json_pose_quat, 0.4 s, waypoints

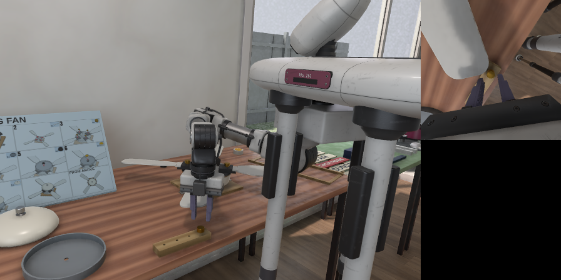R 202 338 72, 0 0 -100, -56 -83 0, 30. Base. Camera -510 637 490, 88 -39 -25, -40 -92 4
{"arm": {"position": [0.202, 0.338, 0.072], "rotation": [0.000, -0.956, 0.292, 0.000], "gripper": 0.030}, "base": [0.000, 0.000, 0.000]}

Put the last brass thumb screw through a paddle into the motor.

{"arm": {"position": [0.202, 0.338, 0.036]}}
